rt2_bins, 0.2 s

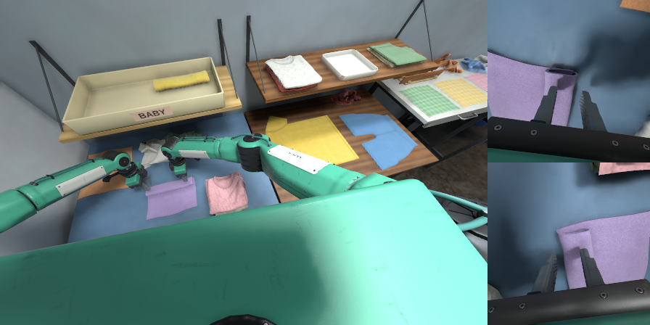R 527 220 49, -14 7 -99, -99 -10 13, 34. L 511 402 47, -13 -10 -99, 99 9 -13, 34. Base. Camera 121 -9 806, 49 -9 -87, -18 -98 0

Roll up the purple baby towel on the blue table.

0 128 128 128 128 129 128 176 128 128 128 128 128 128 176 128 128 128
